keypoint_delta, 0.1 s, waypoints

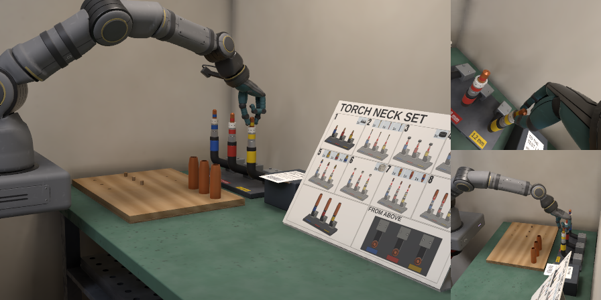R 70 203 1524, 2 100 3, 85 -3 52, 3, tips 13 28 105, 13 51 106, 6 36 62. Base. Camera 396, 0 18 98, 100 -1 0

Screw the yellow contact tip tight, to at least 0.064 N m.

R503500504499500496491501492t500505500i501494500m500500500 B500500500
